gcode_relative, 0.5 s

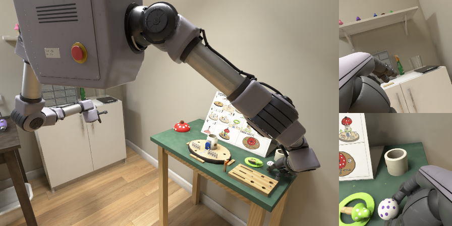R 362 -620 26, 36 56 -75, 75 -65 -13, 4, tips 15 33 125, 22 60 126, 5 44 74, -11 40 66, -27 38 60. L 500 453 108, 65 29 -70, -40 -66 -64, 96, tips 15 12 123, 26 -105 124, 5 -106 125, -16 -106 122, -40 -102 103. Base. Camera -450 -409 528, 89 31 -33, 33 -94 1

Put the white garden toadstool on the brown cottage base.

T1 G91 G1 X-0.7 Y-0.4 Z3.7 A0.0 B0.0 C0.0 S0.0
T1 M100 (thumb) 0.8 9.2 -3.0
T1 M100 (index) -1.2 -6.0 -2.6
T1 M100 (middle) 0.0 0.2 -5.7
T1 M100 (ring) 0.0 0.8 -4.6
T1 M100 (little) 0.0 0.0 -4.8
